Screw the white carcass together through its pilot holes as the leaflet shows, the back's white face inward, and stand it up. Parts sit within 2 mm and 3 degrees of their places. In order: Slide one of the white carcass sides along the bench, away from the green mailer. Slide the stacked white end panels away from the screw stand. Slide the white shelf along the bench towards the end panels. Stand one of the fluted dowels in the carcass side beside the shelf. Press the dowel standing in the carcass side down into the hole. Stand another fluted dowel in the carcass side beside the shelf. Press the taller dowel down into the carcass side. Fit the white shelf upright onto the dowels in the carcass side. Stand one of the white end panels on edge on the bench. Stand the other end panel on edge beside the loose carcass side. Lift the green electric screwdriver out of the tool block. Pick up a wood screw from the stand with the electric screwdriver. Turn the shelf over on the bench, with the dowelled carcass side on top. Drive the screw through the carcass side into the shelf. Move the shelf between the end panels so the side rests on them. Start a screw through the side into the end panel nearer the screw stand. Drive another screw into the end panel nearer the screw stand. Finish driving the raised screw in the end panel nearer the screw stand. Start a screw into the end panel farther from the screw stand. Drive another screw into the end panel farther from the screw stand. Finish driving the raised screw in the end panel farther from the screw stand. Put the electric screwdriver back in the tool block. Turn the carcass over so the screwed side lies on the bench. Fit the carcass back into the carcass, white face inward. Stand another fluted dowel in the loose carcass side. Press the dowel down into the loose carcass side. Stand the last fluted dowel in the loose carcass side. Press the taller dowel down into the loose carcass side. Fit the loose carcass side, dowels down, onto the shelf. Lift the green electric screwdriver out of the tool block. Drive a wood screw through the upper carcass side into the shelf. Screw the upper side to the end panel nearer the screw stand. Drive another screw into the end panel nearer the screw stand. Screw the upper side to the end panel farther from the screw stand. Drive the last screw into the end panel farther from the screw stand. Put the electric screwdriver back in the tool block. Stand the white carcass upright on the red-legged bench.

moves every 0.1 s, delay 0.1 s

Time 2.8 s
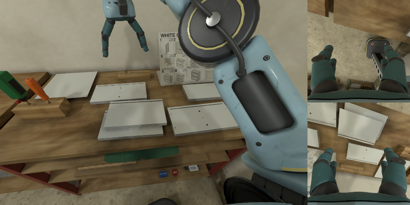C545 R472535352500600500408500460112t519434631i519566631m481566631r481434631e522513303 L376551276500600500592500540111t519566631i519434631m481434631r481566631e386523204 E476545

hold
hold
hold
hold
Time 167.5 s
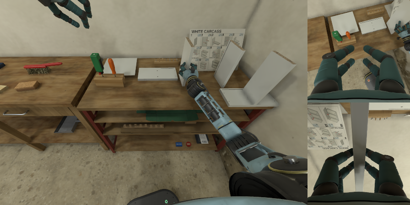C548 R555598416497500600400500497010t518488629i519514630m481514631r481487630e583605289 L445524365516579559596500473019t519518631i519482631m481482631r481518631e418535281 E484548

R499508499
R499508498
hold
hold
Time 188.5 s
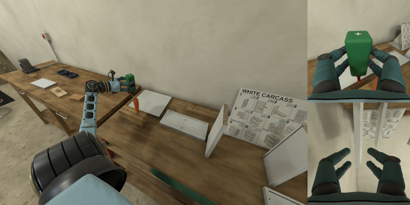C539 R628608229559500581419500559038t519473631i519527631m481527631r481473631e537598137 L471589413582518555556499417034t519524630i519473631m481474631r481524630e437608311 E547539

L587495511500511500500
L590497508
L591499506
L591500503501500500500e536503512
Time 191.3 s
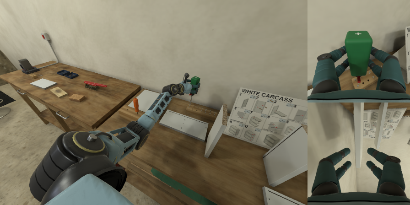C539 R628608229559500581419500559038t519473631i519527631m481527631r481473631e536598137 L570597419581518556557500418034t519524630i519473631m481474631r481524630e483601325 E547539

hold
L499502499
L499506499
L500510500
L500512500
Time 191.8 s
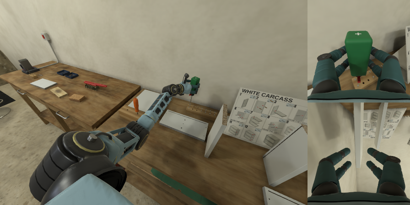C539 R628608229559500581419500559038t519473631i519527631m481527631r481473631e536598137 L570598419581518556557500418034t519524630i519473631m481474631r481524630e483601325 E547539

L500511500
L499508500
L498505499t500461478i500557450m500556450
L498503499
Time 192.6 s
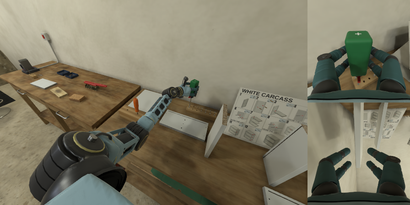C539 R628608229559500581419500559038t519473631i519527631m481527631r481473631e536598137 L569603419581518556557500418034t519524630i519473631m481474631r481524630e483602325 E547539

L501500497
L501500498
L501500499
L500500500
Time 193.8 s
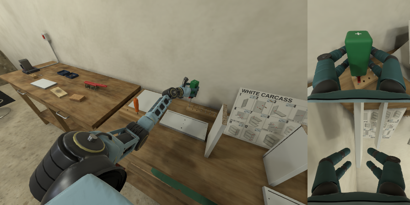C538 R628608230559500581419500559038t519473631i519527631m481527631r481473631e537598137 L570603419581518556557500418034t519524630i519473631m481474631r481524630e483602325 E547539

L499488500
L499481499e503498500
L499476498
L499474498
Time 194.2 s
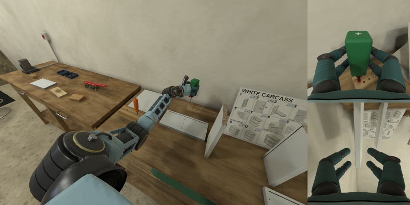C539 R628608229559500581419500559038t519473631i519527631m481527631r481473631e536598136 L570600419581518556557500418034t519524630i519473631m481474631r481524630e483602325 E547539

L499474499
L499476499
L499479499t500461479i500556449r500446456
L499483498
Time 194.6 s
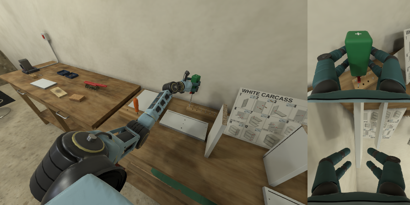C539 R628608229559500581419500559038t519473631i519527631m481527631r481473631e536598137 L570593419581518556557500418034t519524630i519473631m481474631r481524630e483601326 E547539

hold
L499493498
hold
hold
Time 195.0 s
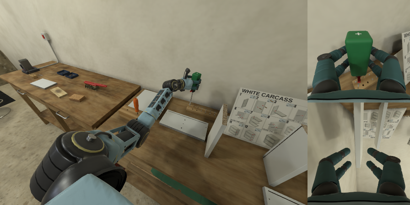C539 R628608229559500581419500559038t519473631i519527631m481527631r481473631e536598137 L570590419581518556557500418034t519524630i519473631m481474631r481524630e484600326 E547539

hold
E498500
E485501
E460504
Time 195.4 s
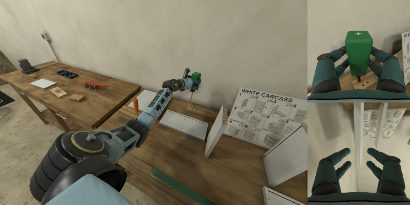C539 R628608230558500581419500558038t519473631i519527631m481527631r481473631e537598137 L569590419580518557558500418034t519524630i519473631m481474631r481524630e483600326 E546539

E426507
E393511
E366513
E348515
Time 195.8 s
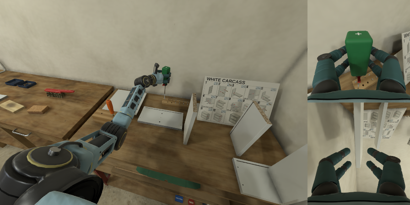C540 R622608268532500595405500532038t519473631i519527631m481527631r481473631e563597152 L510589431560518578579500439034t519524630i519473631m481474631r481524630e456599317 E529540

E341516
E345516
E360514
E386511
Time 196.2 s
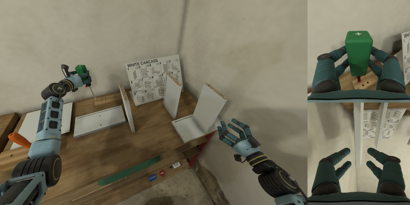C544 R576606333468500595405500468038t519473631i519527631m481527631r481473631e599596205 L388588396501518598600500499034t519524630i519473631m481474631r481524630e413598272 E492544

E419508
hold
hold
hold
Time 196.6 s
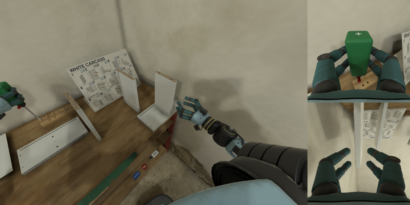C546 R538606353438500579421500438038t519473631i519527631m481527631r481473631e602595239 L340588349468518593595500533034t519524630i519473631m481474631r481524630e405597240 E472546

hold
hold
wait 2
R501500499497500504500t500499500i500501500m500501500r500499500
R501501500493500509500
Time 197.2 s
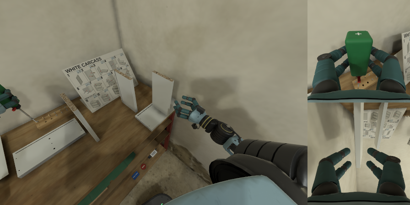C546 R536606353437500578422500437038t519473631i519527631m481527631r481473631e602595241 L338587346467518593594500534034t519524630i519473631m481474631r481524630e405597239 E472546

R501503500488499515500
R500504500483499521500
R500505501478498526500
R500506501474498531500
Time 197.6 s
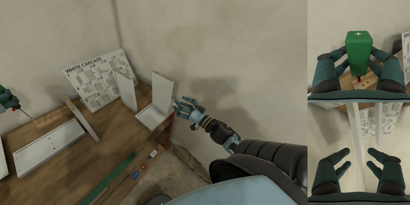C546 R536607353437500577424479438040t519472631i519528631m481528631r481472631e602595241 L338588346467518593594500534034t519524630i519473631m481474631r481524630e405597239 E472546

R501507501471498534500
R501508501469498536500 Lt500462480
R501508502469498536500
R501509502468498536500
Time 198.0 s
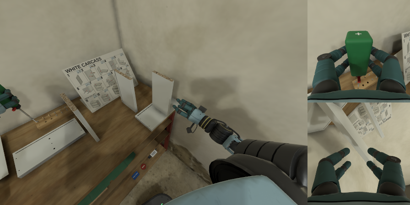C546 R536609354435500576441437450040t519472631i519528631m481528631r481472631e605594244 L338587346467518593594500534034t519524630i519473631m481474631r481525630e405597239 E472546

R501509502468498536500
R500510501468498536500
R500510501468498535500
R500511502468498535500
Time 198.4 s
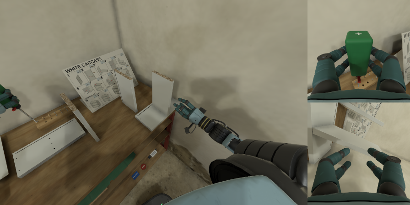C546 R536612355433500574474406476040t519472631i519528631m481528631r481472631e607592248 L338587346467518593594500534034t519524630i519473631m481474631r481525630e405597239 E472546

R500511502467498535500
R501512502467498535500
R501512502467498535500
R501513501467498535500
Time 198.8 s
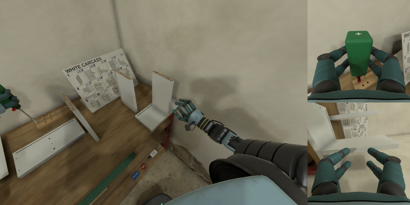C546 R536616356431500573512401511040t519472631i519528631m481528631r481472631e609590252 L338587346467518593594500534034t519524630i519473631m481474631r481525630e405597239 E472546

R500514502466498534500
R500515501466498534500
R500514502466498534500
R501515501467498533500
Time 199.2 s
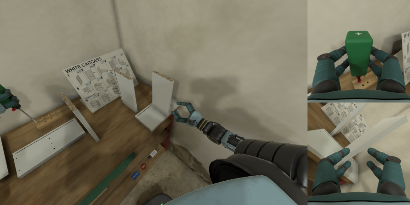C546 R535620356430500571545423544040t519472631i519528631m481528631r481472631e612588258 L338587346467518593594500534034t519524630i519473631m481474631r481525630e405597239 E472546

R501514502468498532500
R501514502469498530500
R500512502472499527500
R500512501475499523500
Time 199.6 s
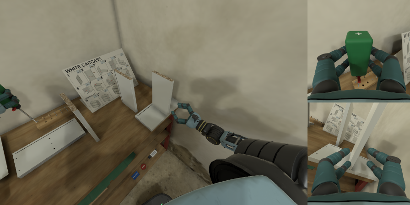C546 R535625357428500570564462566040t519472631i519528631m481528631r481472631e613585265 L338587346467518593594500534034t519524630i519473631m481474631r481525630e405597239 E472546

R500510500480499519500
R501507500484499515500
R501505500487499511500
R501504499491500508500
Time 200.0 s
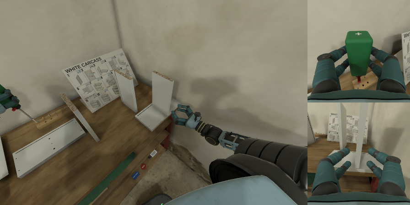C546 R535628358428500569569491572040t519472631i519528631m481528631r481472631e614584270 L338587346467518593594500534034t519524630i519473631m481474631r481525630e405597239 E472546

R500502499494500505500
hold
hold
hold
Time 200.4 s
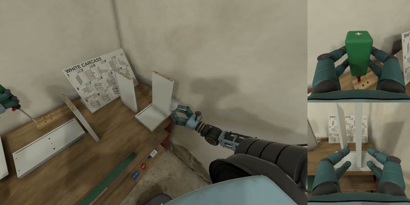C546 R535629358427500569569500573040t519472631i519528631m481528631r481472631e614583271 L338587346467518593594500534034t519524630i519473631m481474631r481525630e405597239 E472546

hold
hold
hold
R500499498
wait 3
R496499503
R491499508
R485499514
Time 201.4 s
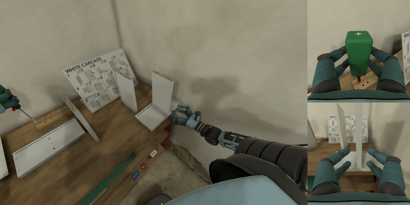C546 R535629358427500569569500573040t519472631i519528631m481528631r481472631e614583272 L338587346467518593594500534034t519524630i519473631m481474631r481525630e405597239 E472546

R479499519
R475499523
R472499525
R472499526
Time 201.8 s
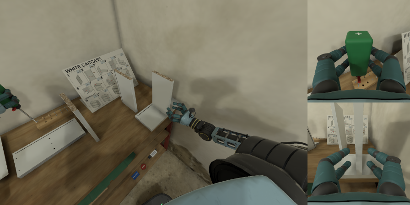C546 R528629364427500569569500573040t519472631i519528631m481528631r481472631e610588275 L338587346467518593594500534034t519524630i519473631m481474631r481525630e405597239 E472546

R472499526
R474499524 Lt500462481i500556448m500556449
R476498521
R481498516500500500500
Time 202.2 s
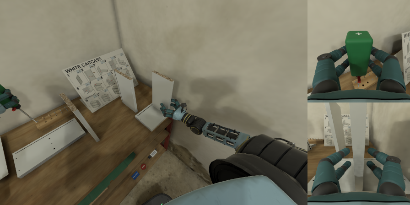C546 R519629373427500569569500573040t519472631i519528631m481528631r481472631e605594281 L338587346467518592594500534034t519524630i519474631m481474631r481525630e405597239 E472546

R486499512
R492499507
R496499503
hold
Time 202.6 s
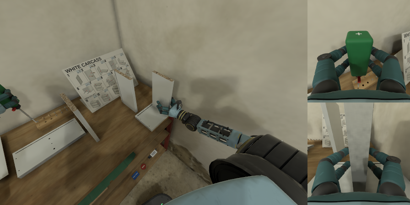C546 R515629377427500569569500573040t519472631i519528631m481528631r481472631e600598285 L338587346467518593594500534034t519524630i519474631m481474631r481525630e405597239 E472546

hold
hold
Rt500505500i500496500m500495500r500505500
hold
Rt500505500i500496500m500495500
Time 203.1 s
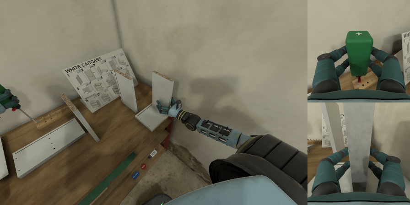C546 R515629377427500569569500573036t519475631i519527631m481526631r481474631e600598285 L338587346467518593594500534034t519524630i519474631m481474631r481525630e405597239 E472546

Rt500505500i500496500m500495500r500505500
Rt500505500i500496500m500495500r500505500
Rt500505500i500496500m500495500
Rt500505500i500496500m500495500r500505500
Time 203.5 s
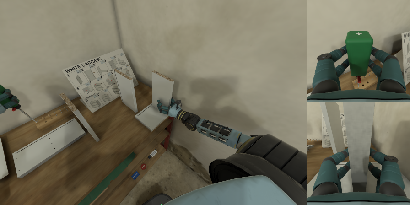C546 R515629377427500569569500573025t519481631i519522631m481520631r481480631e600598285 L338587346467518593594500534034t519524630i519474631m481474631r481525630e405597239 E472546

Rt500505500i500496500m500495500r500505500
Rt500505500i500496500m500495500
Rt500503500i500496500m500495500r500505500
Rt500500499i500496500m500500499r500505500
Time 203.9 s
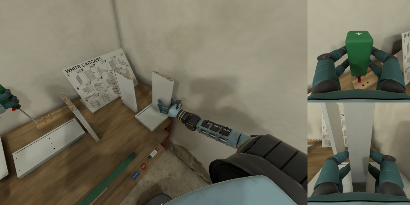C546 R515629377427500569569500573016t519485632i519518631m481517632r481484631e600598285 L338587346467518593594500534034t519524630i519474631m481474631r481525630e405597239 E472546

Rt500500499i500499500m500500499r500500501
Rt500518492i500477489m500474487r500524488
Rt500533480i500458469m500454467r500543467
Rt500540469i500450449m500448447r500550446
Rr500549447
Ri500451450
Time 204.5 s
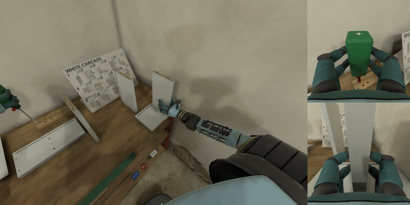C546 R515629377427500569569500573010t519488630i519514630m481514631r481488630e600598285 L338588346467518593594500534034t519524630i519474631m481474631r481525630e405597239 E472546

Rr500548448
Rt500538471
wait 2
R501495496 L506493495
R500491492 L513486490
R498485488501500500500 L523477483e508513491
R495479485503500499500 L531469477500501500500e511516489
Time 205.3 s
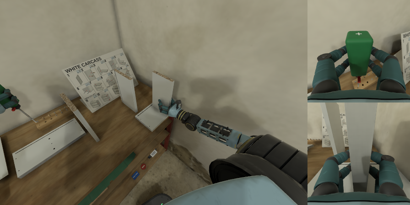C546 R515629376428501569569500572010t518488630i519514630m481514631r481488630e601598284 L339586345467518593594500534034t519524630i519474631m481474631r481525630e406598238 E472546

R491473482507500495500 L539460470e512517487
R488469479511501491500 L545455466e511516487
R485466477516502486500 L550452463501501500500e510515487
R483464476520503482500 L553452462e509512489
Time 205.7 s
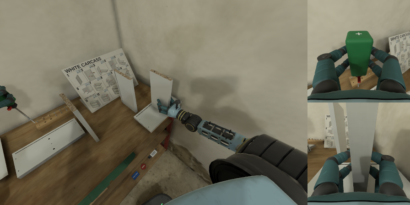C546 R512622372428500569569493572010t518488630i519515630m481514630r481488630e601599279 L350576338467518593594500533034t519524630i519474631m481474631r481525630e409604233 E472546

R482464476523503479500 L553453462501502500500e507509492
R482465477524503477500 L550456463e505505495
R482468479525503476500 L546461466500502500500e503503498
R483471481525503475500 L541466470
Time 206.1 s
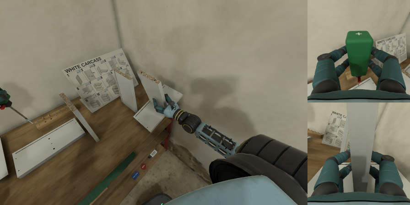C546 R507612365430501571566464565010t518488630i519515630m481514630r481488630e596606268 L366562327468518593595500532034t519524630i519474631m481474631r481525630e411607230 E472546

R484474483525503475500 L535472475
R484476485525502475500 L529478479
R485479487525502475500 L522483484
R486481488525501474500 L516487487
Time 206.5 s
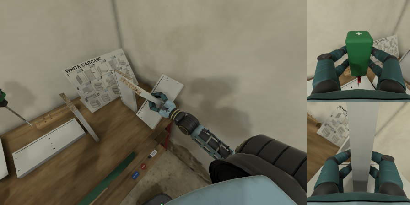C546 R501604360432501574554432550010t519488630i519514630m481514630r481487630e590611262 L377553319469518593595500532034t519524630i519474631m481474631r481525630e412607230 E472546

R487484490525501474500
R487486490525501474500t500537472r500549447
R488488491524501474500
R488489492524501474500
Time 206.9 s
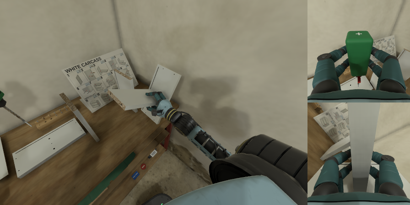C546 R497600357434500575532409528010t519488630i519514630m481514630r481487630e587613262 L381550316469518593595500531034t519524630i519474631m481474631r481525630e411607230 E472546

R489491492524501473500
R489492492524500473500
R490494492524500473500e505496515
R490495492524499474500e506495516
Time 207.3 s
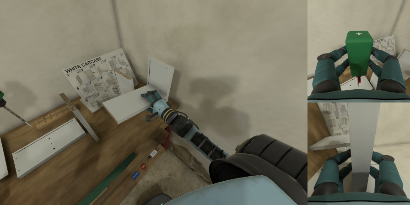C546 R493598355435500576504400504010t519488630i519514630m481514630r481487630e586613265 L381550316469518593595500531034t519524630i519474631m481474631r481525630e411607230 E472546

R491497492525499473500e506495515
R491498491525499473500e505495515
R490499490525499473500e506495515
R490499488524499474500e506495515
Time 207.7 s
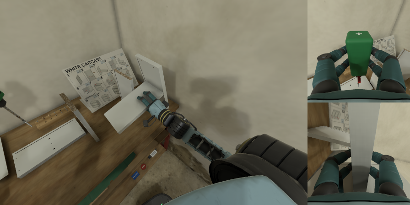C546 R490597353434500575476405479010t519488630i519514630m481514630r481487630e588612269 L381550316469518593595500531034t519524630i519474631m481474631r481525630e411607230 E472546

R490500487524499474500e506494515
R490500485524499474500e506494515
R490500484525498474500
R490500482525498474500
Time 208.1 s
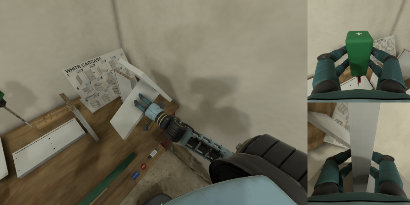C546 R486598350433500575452424457010t519488630i519515630m481514630r481487630e590611272 L381550316469518593595500531034t519524630i519474631m481474631r481525630e411607230 E472546

R489500479525497474500
R489500477525497474500t500537473i500451449m500450448r500549446
R487500472525497475500
R487501468524497476500
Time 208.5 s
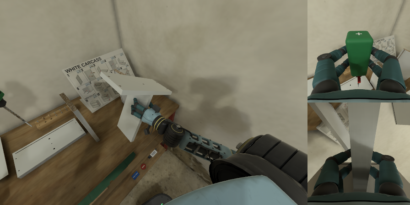C546 R483598344431500573435454439010t519488630i519515630m481514630r481487630e591608276 L381550316469518593595500531034t519524630i519474631m481474631r481525630e411607230 E472546

R485502463523496478500
R484504459520496480500 Lt500461480i500555447r500445457
R486508464515496485500
R490512473510497491500
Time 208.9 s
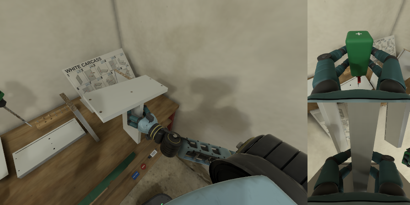C546 R478600334429500570430488429010t519488630i519515630m481514630r481488630e592608278 L381550316469518593595500531034t519524630i519474631m481474631r481525631e411607230 E472546

R495514484
R498513492
R500510496
R501507498 L502498498
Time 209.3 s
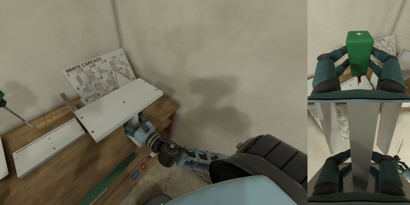C546 R475604328427500568432500427010t519488630i519515630m481514631r481488630e591609275 L381550316469518593595500531034t519525630i519474630m481475630r481525631e411607230 E472546

R501503499
R501501499
R501500499
hold
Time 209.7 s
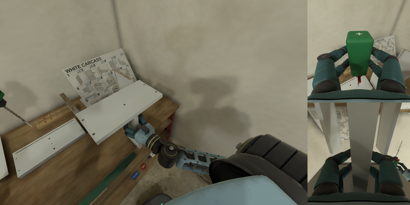C546 R475606328427500568432500427010t519488630i519515630m481514631r481488630e590610274 L381550316469518593595500531034t519525630i519474630m481475630r481525631e411607230 E472546

hold
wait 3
E506491
E524469
E545443
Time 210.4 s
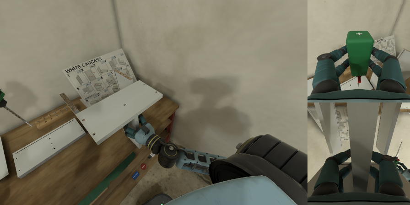C546 R475607328427499569431500427010t519488630i519515630m481514630r481488630e590610274 L382550316470518594595500531034t519525630i519474630m481475630r481525631e411607231 E472546

Rt499537474i500451448r500549445 E557428
E551436
hold
hold
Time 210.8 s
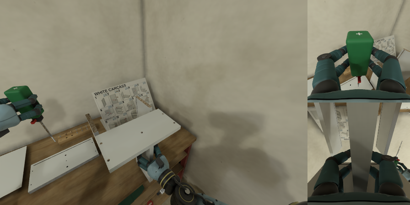C532 R494611329442499581419499442010t518488630i519514630m481514631r481488630e597615254 L400555335488518598599500512034t519525630i519474630m481475630r481525631e413612246 E483532

hold
hold
hold
hold
hold
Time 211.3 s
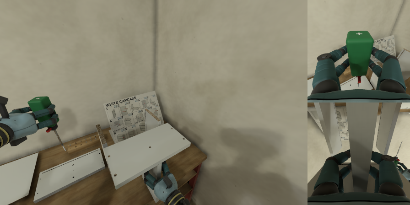C528 R499613329446499584416500446010t518488630i519514630m481514631r481488630e598616249 L406556340493518598600500507034t519525630i519474630m481475630r481525631e414613250 E486528

L509495497500503500500
L518491495500506501500e502497506
L532484492500512501500e501494511
L544478489500517501500e500490516
L556471487499525501500e498485523
